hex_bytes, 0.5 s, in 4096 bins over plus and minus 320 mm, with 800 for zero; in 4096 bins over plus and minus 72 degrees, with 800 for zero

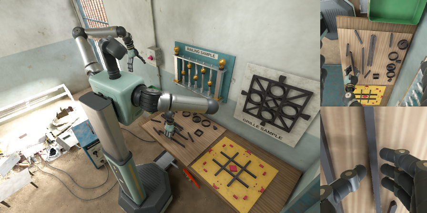R -9 1009 864, 0 100 0, -70 0 -72, 18, tips 0 -19 145, 23 17 147, 0 17 146, -23 17 146. L -247 570 1269, 17 98 -7, 74 -8 67, 126, tips 0 76 145, 23 -74 147, 0 -74 147, -23 -74 147. Base. Camera 1058, -6 63 78, 100 10 0

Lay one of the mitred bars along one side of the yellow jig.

8008008767FF8007F1DB9800800800800800800800800800800800800800800800800800800000800800800800800800800800800800800800800800800
